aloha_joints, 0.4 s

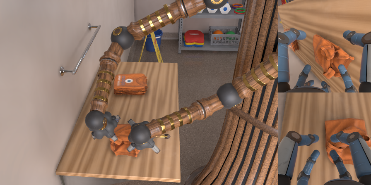R joints 42 67 -114 74 68 -104 -47, 584 -413 119, -44 -49 -75, -11 86 -49, 50, tips 0 -35 179, 35 0 179, 0 35 179, -35 0 179. L joints -72 36 67 70 7 -107 -70, 467 -268 102, -47 -53 -71, -19 84 -50, 135, tips 0 77 179, 77 0 179, 0 -77 179, -77 0 179. Torso joints 547. Base. Camera 1083 545 1080, -48 -66 -57, -79 61 -3
[-1.262, 0.622, 1.175, 1.213, 0.129, -1.866, -1.227, 0.69, 0.000, 0.077, 0.179, 0.077, 0.000, 0.179, 0.000, -0.077, 0.179, -0.077, 0.000, 0.179, 0.730, 1.174, -1.981, 1.296, 1.183, -1.807, -0.818, 0.26, 0.000, -0.035, 0.179, 0.035, 0.000, 0.179, 0.000, 0.035, 0.179, -0.035, 0.000, 0.179, 0.547, 0.000, 0.000, 0.000]

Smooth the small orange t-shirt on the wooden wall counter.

[-1.328, 0.604, 1.112, 1.318, 0.039, -1.864, -1.153, 0.71, 0.000, 0.079, 0.179, 0.080, 0.000, 0.179, 0.000, -0.080, 0.179, -0.080, 0.000, 0.179, 0.947, 1.217, -1.964, 1.539, 1.167, -1.698, -0.739, 0.26, 0.000, -0.035, 0.179, 0.036, 0.000, 0.179, 0.000, 0.035, 0.179, -0.036, 0.000, 0.179, 0.546, 0.000, 0.000, 0.001]
